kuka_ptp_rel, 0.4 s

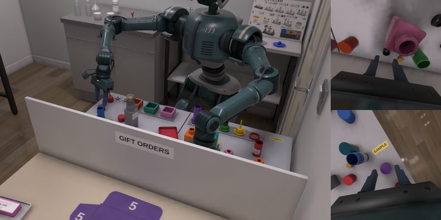R joints 90 41 -100 89 -99 71 49, 553 -215 50, 21 0 -98, 1 -100 0, 49. L joints 90 45 -102 57 -91 68 -146, 624 415 57, 23 8 -97, -35 94 0, 37. Torso joints 397. Base. Camera 1214 802 795, -61 -56 -56, -69 73 3

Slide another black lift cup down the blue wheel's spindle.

L: PTP_REL {A1 -0.79, A2 -0.24, A3 -0.04, A4 -0.35, A5 -0.09, A6 -0.77, A7 0.02}
